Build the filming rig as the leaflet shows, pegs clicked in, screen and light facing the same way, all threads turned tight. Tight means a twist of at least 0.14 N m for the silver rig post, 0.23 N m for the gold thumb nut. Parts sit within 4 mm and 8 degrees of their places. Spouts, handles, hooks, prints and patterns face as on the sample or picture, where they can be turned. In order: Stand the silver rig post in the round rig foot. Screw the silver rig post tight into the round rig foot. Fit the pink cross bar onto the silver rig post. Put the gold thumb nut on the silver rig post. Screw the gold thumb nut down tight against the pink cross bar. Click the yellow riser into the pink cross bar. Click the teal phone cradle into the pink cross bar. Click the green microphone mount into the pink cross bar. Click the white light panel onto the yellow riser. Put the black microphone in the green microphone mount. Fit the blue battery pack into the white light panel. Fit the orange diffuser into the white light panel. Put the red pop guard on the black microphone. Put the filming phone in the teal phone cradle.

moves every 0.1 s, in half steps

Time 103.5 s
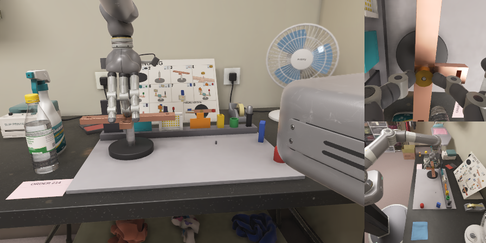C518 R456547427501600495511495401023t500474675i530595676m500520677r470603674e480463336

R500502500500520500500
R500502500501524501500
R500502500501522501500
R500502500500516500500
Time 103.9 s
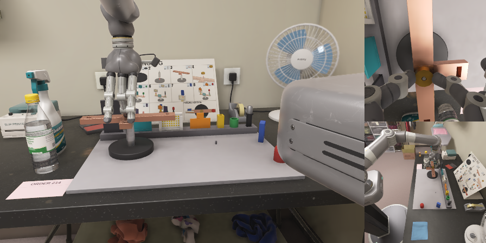C518 R456547427500600495498495400023t500474675i530595676m500520677r470603674e480464336

hold
hold
R500502500500512500500
R500502500500520500500
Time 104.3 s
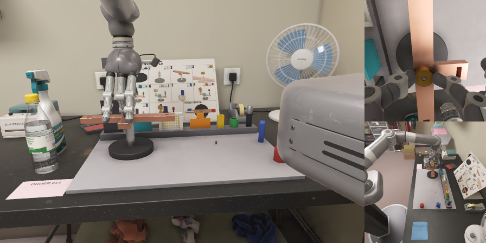C518 R456547427500600495493495400023t500474675i530595676m500520677r470603674e480464336

R500502500500522500500
R500502500500522500500
hold
hold
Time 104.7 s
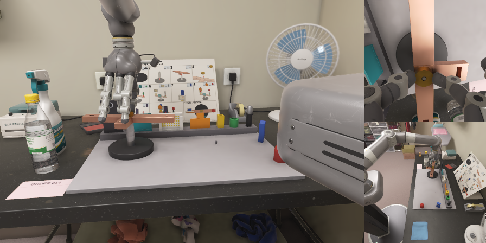C518 R456547427499600495484495402023t500474675i530595676m500520677r470603674e479465336

hold
R501500501t500520493m500470487r500504498
Rt500507498m500489497r500501499
R500498500t500499500m500501500r500499500
R500496500t500498500m500502500r500499501
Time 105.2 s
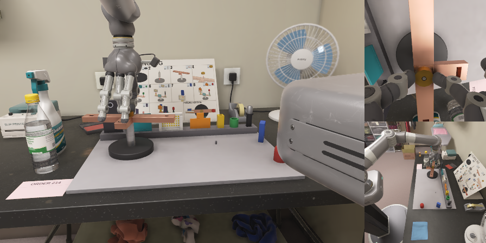C518 R456546427499600495483495402025t500473675i530595676m500521677r470604673e479465336

R500490500t500497500m500502500r500496502
R503480500t500500499m500499499
R514474505500498500500t500498500i500504498m500503500r500501499
R529476513500488500500t500499500i500513493m500504500r500510494
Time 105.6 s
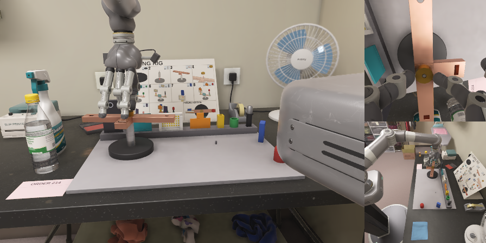C518 R457543428499600495483495402029t500471675i530596676m500523677r470600675e480463336

R546488524500464500500i500517490r500516490e510482515
R559502528500442500500i500516490m500503500r500515489e515476525
R561510529500430500500i500515489r500511492e519470529
R555508526500426500500i500512491e519470526
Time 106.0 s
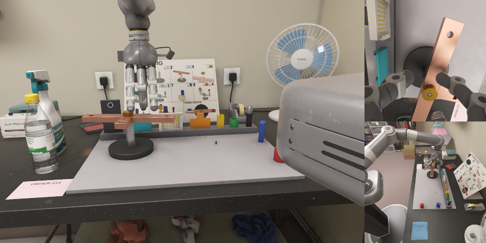C518 R469542433501600495522495403034t500470675i530615664m500528678r470615665e483457341

R552508524500426500500i500509493
R549508524500424500500r500505496
R549506524501424499500r500505496
R550506522501426499500m500500501r500505495
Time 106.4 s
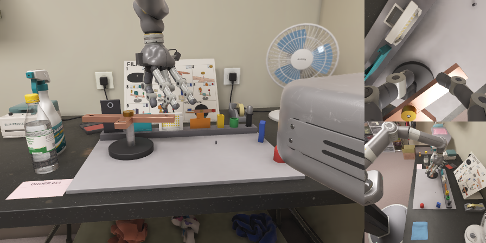C518 R480544439504600496572495431035t500470675i530625657m500528678r470621660e488451347

R550506522500426500500
R550508525500426500500r500504496
R550508525501426501500
R550508522501426501500r500505496
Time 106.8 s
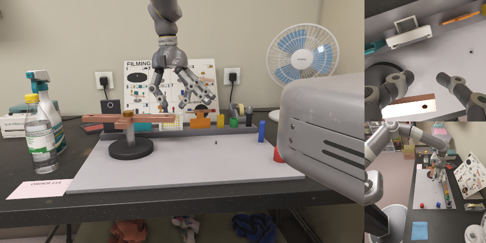C518 R491546444505600499598495481035t500470675i530625657m500528678r470621660e494444353

R550506522500426500500r500505496e529476524
R552506524501424499500
R552508524501424499500r500501499
R550506522500426500500r500501499
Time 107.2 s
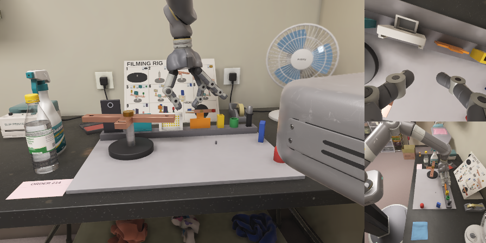C518 R502548450505600502592494538035t500470675i530625657m500528678r470624658e502438359

R552508524500426500500
R552508524500426500500
R552506524500426500500
R552506524501424501500
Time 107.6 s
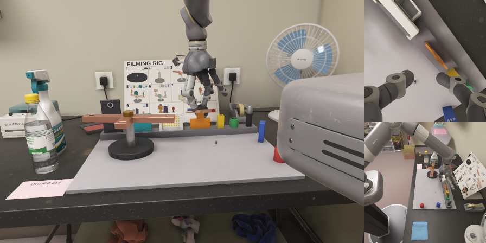C518 R512549454504600504563495578035t500470675i530625657m500528678r470623658e513432366

R552508524501424501500
R553508525500428500500
R559510528500436500500e549498535
R561514529500448500500
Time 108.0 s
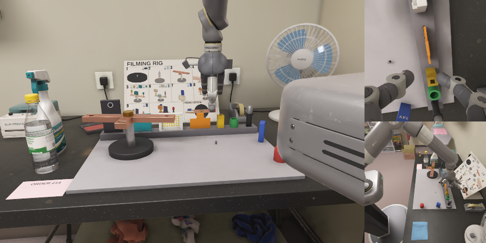C518 R524551460501600505511495599035t500470675i530625657m500528678r470623658e525429374

R546520521500468500500
R527522512501488501500
R510514504
hold
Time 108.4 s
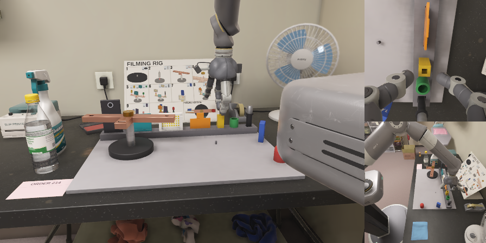C518 R533556464499600505491495599035t500470675i530625657m500528678r470623658e530431379

hold
hold
R500508500t500502501m500498500
R500518500500502500500t500502500m500494498r500501499
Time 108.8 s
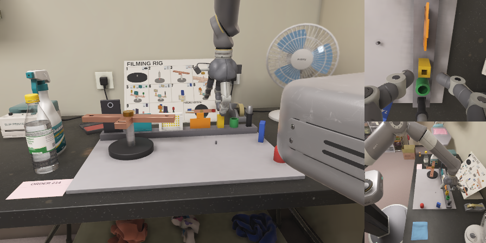C518 R532556464499600506491494599034t500470675i530625657m500528678r470623658e530431379

R500524500m500498500
R500524500t500501500r500502498
R500522500
R500518500500502500500t500503500m500496500r500502498
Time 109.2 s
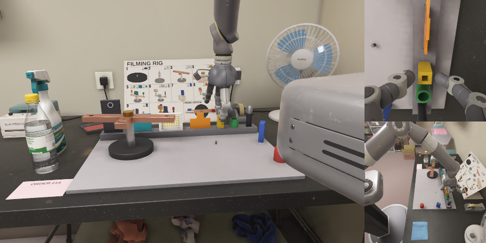C518 R532562464499600505492495600031t500472676i530625657m500526678r470623659e529434381

R500510500t500504501m500494500
R500506500t500504500
Rt500505500m500494500
Rt500505500m500494500
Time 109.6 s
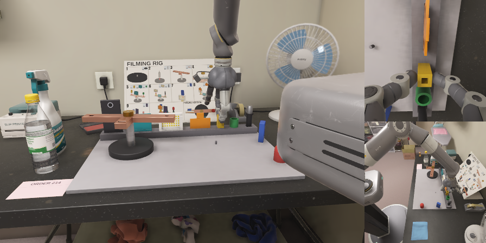C518 R532563464499600505493495600020t500476676i530625657m500520679r470622660e529435381

Rt500501500m500499500
Rt500505498i500499501m500492496r500501499
R500498500t500510496i500495504m500484493r500498502
R500488500t500513495i500491507m500479491r500494505
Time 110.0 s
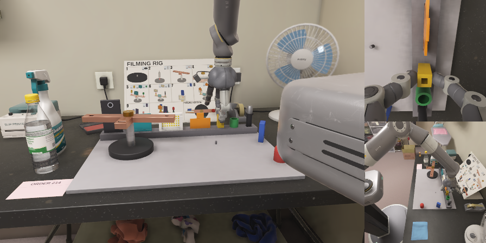C518 R532563464499600505493495600018t500477676i530623659m500518678r470621661e529435381

R500472500i500492506r500492506
R497452497t500513495i500492506r500492506
R490438496i500492505r500494504
R473426491i500492505r500498501
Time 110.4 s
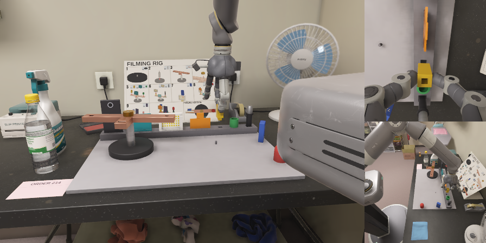C518 R531552463499600506493494600017t500478675i530610668m500518678r470607671e530430377

R448424485i500492505
R426442477499502499500i500492505r500503498
R411464472499504499500i500492505
R403482470499504499500i500492504r500504497
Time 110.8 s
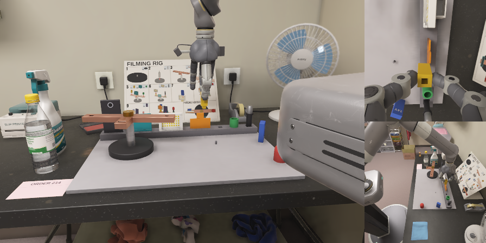C518 R517541459499600505494495600017t500478675i530602673m500518678r470605672e524424369

R400488470500504500500e452506466
R401490468500506500500i500496502r500503498
R400490470500506500500
R400492470500504500500
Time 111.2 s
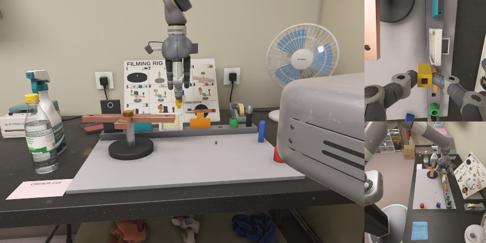C518 R492538451500600506499494600017t500478675i530596676m500518678r470604673e515426362

R401492468500504500500i500498501
R401490468499504501500
R401490468499504501500
R401492468500506500500
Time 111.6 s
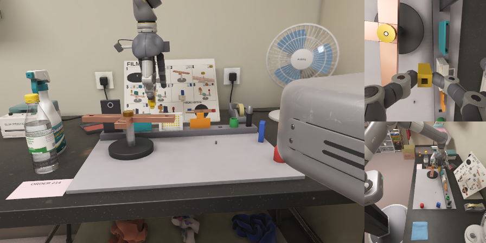C518 R470536444500600505502495600017t500478675i530595677m500518678r470604673e507429357

R400490470
R401490468500504503500
R403490470500506503500e463536484
R403492470
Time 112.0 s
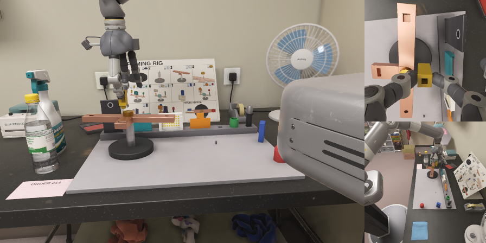C518 R448534437500600505507495600017t500478675i530595677m500518678r470605673e499436353

R401492471500504500500
R410494474
R424498476
R448508482
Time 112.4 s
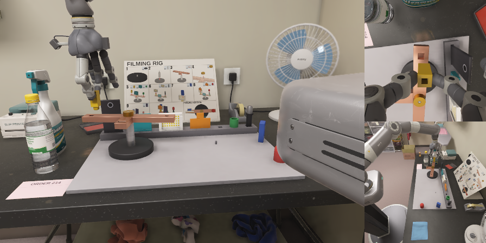C518 R429533430501600505508494600017t500478675i530595677m500518678r470605673e493447352

R470514491
R489510498
hold
hold
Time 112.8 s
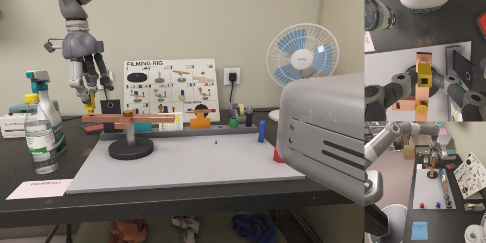C518 R427535430500600506508494600017t500478675i530595677m500518678r470605672e492450353

hold
hold
R501502501500502500500
R501506501
R500508503500500503500
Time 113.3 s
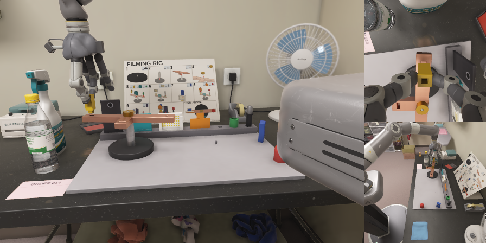C518 R427536430500600505509495599017t500478675i530595677m500518678r470605672e491451353

R499506501
R501504501500500500500
R501508499
R500510500
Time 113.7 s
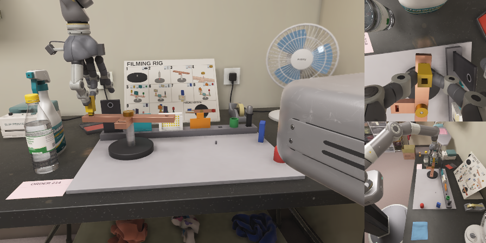C518 R427537430499600505509495599017t500478675i530595677m500518678r470605672e491451353

R500506500
R501504501
R500506500
R500506500
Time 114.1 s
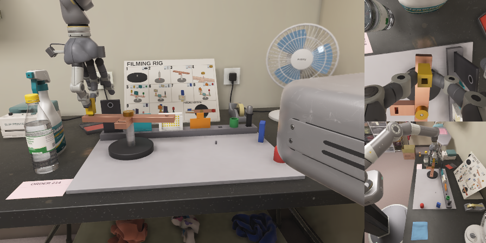C518 R427539430499600505509495599017t500478675i530595677m500518678r470605672e491451353

hold
hold
hold
R500504500t500520492i500502499m500470486r500504497
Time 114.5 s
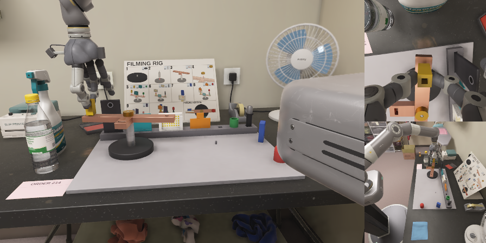C518 R427539430499600505509495599017t500478675i530595677m500518678r470605672e491452353

R500506500t500527487m500460477
R501508499t500528487i500501499m500459477
R503510500i500499500r500504497
R503512500
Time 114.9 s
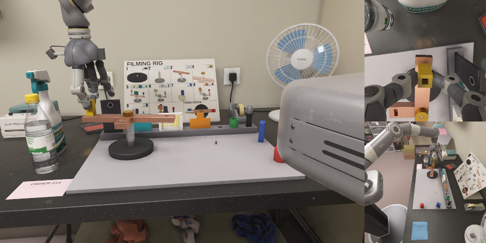C518 R427540430499600506509494599015t500479675i530595676m500518677r470603673e491452353

R503516500
R504518498
R504518498
hold
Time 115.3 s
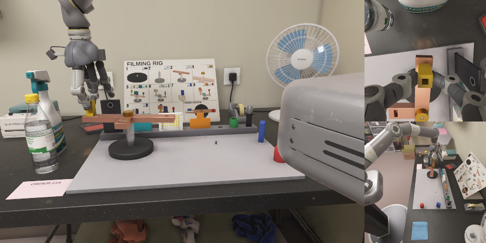C518 R427540430499600506509494599015t500479675i530595676m500518677r470602674e491451353

hold
R501510501
R500502500t500520491m500468484r500505497
R500500500t500507498m500488496r500502499
R500500500t500499500m500501500r500499500
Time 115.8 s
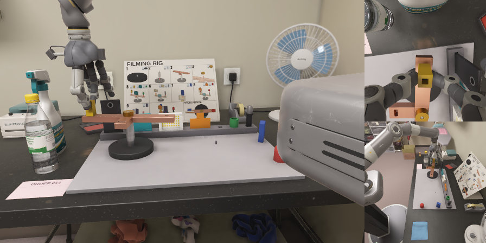C518 R427540430499600506509494599016t500478675i530595676m500518678r470604673e491452353

R501498501t500498500m500502500r500499501
R501498501t500497500m500503500
R500490500t500497500m500503500
R500478500t500494500i500514493m500507500r500511493
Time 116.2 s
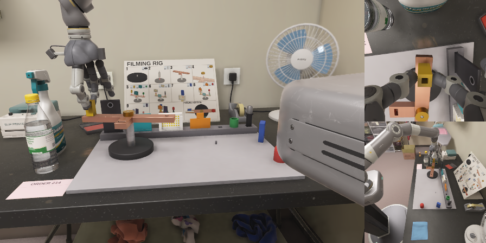C518 R427539430499600505509495599023t500475675i530595676m500522678r470603674e491451353

R501460501i500520489r500516489
R509450508t500503500i500527482m500497500r500519485
R533470526500496500500t500507499i500516488m500488497r500512490
R561502546501492499500t500502500i500510492m500498500r500509492
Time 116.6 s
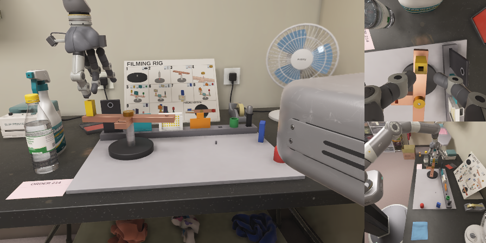C518 R428531431499600506508494599027t500473675i530619662m500524678r470618663e493447354

R574530558503488500500t500501500m500499500
R576542559503488500500t500510497i500498502m500485495r500503498
R574548558504488498500t500501501i500500499m500500501r500504496
R573548557504488498500t500505499i500499500m500492498r500502498e515508528
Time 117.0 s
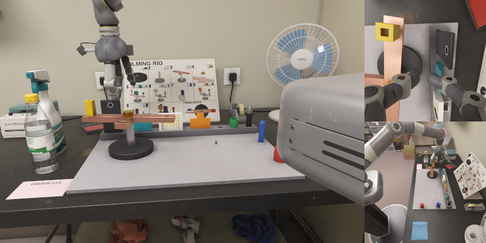C518 R444538444499600507500493600010t500479674i530623658m500513675r470622660e498445360

R568546553503490500500t500497502i500503497m500508503r500503497e514512529
R558542546503492500500i500503497
R539538531i500503497
R519530515i500503497
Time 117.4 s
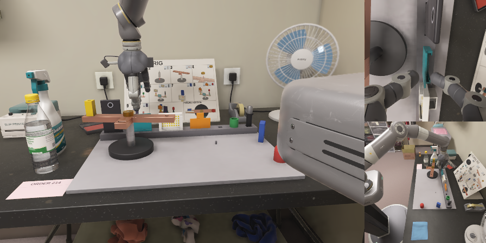C518 R459549456499600509492491599018t500478676i530619662m500519678r470625657e501448366

R506516505i500503497
R501504501500498500500i500503497
hold
Ri500503497
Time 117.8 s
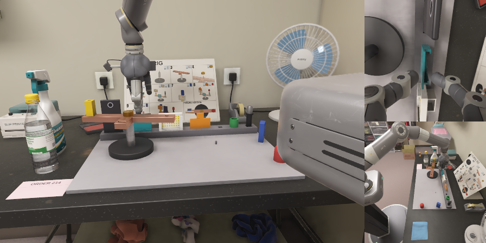C518 R460551457499600509491491599019t500477676i530617664m500520678r470625657e502449367

R500502497t500503500i500508493m500497500
R500510497t500504499i500507494m500495498r500499501
R499520499t500503500i500508493m500498500r500500501
R500528500t500504499i500504496m500494498r500498502
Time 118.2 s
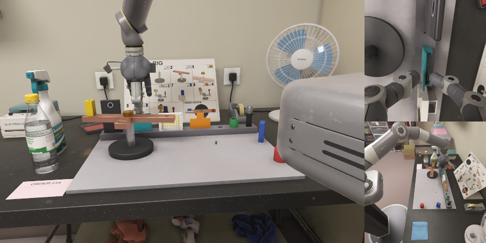C518 R459553456499600509491491599013t500480675i530621661m500517677r470625657e501450367

R500530500t500499500i500504496m500502501r500499500
R500526500t500499500i500505496m500501501r500500499
R500520500t500503500i500505496m500499501r500503497
R501512501m500496501
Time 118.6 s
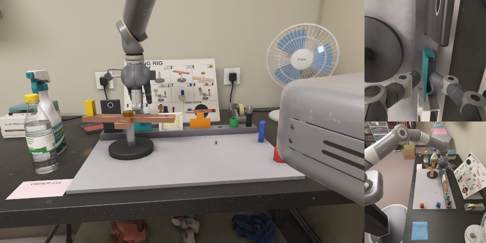C518 R459559456499600509491491599012t500481675i530624658m500516678r470620661e501453368

Rm500495500
R500500500t500504501m500495500
Rt500504501m500495500
Rt500504500m500495500
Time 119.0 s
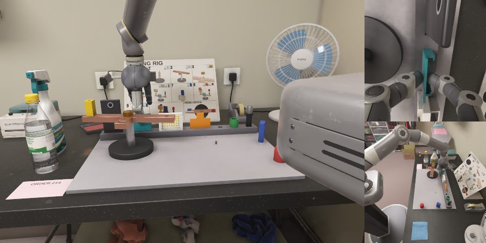C518 R459560456499600509491491599002t500485676i530623658m500511678r470621661e501454368

Rt500501499m500499499
R500498500t500505497i500499500m500491495r500502498
R500488500t500510495i500496503m500483491r500499501
R501472501t500514494i500493506m500479490r500495504
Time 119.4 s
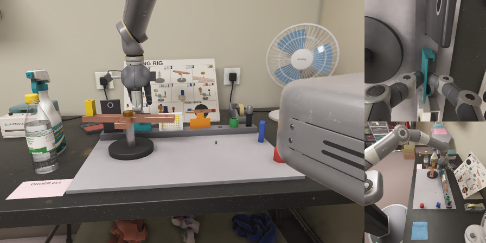C518 R459559456499600509491491599000t500487675i530619662m500509677r470619662e501453368

R503450500i500494505r500493505
R501434499i500495504r500492506
R497416497500496500500i500495504r500492505
R498410496500488500500r500492505
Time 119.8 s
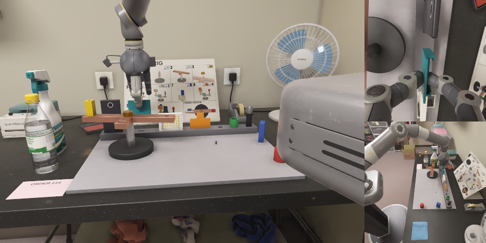C518 R459545456499600509490490599000t500487675i530612668m500509677r470611668e503446366

R500424489500464500500
R501444484500440500500i500499501r500493504
R499460480500428500500
R499466477499424499500r500495503
